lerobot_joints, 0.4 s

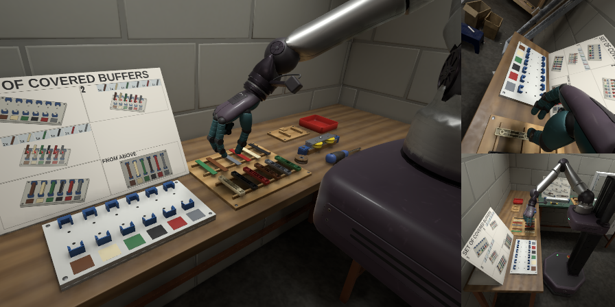R joints 53 64 64 113 -34 31 -61, 453 82 116, 0 0 -100, 17 98 0, 22, tips 15 28 125, 23 65 126, 6 65 125, -10 40 66, -21 39 60. Torso joints 749. Base. Camera -33 405 398, 74 -50 -45, -53 -85 6
{"j1.pos": 53.4, "j2.pos": 63.7, "j3.pos": 64.0, "j4.pos": 112.6, "j5.pos": -34.1, "j6.pos": 30.8, "j7.pos": -60.6, "grip.pos": 23, "thumb_x.pos": 15.0, "thumb_y.pos": 28.0, "thumb_z.pos": 124.5, "index_x.pos": 23.4, "index_y.pos": 65.1, "index_z.pos": 125.6, "middle_x.pos": 6.0, "middle_y.pos": 64.9, "middle_z.pos": 125.2, "ring_x.pos": -9.9, "ring_y.pos": 40.4, "ring_z.pos": 66.3, "little_x.pos": -21.0, "little_y.pos": 38.8, "little_z.pos": 59.8, "t1.pos": 749.2, "forward.pos": 0.0, "left.pos": 0.0, "turn_left.pos": 0.0}

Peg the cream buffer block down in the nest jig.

{"j1.pos": 51.2, "j2.pos": 75.4, "j3.pos": 62.3, "j4.pos": 104.3, "j5.pos": -38.5, "j6.pos": 42.2, "j7.pos": -77.1, "grip.pos": 23, "thumb_x.pos": 15.1, "thumb_y.pos": 27.9, "thumb_z.pos": 124.5, "index_x.pos": 23.6, "index_y.pos": 65.8, "index_z.pos": 125.4, "middle_x.pos": 6.0, "middle_y.pos": 64.8, "middle_z.pos": 125.3, "ring_x.pos": -9.3, "ring_y.pos": 40.4, "ring_z.pos": 66.2, "little_x.pos": -20.7, "little_y.pos": 38.8, "little_z.pos": 59.9, "t1.pos": 749.2, "forward.pos": 0.1, "left.pos": 0.0, "turn_left.pos": 0.0}
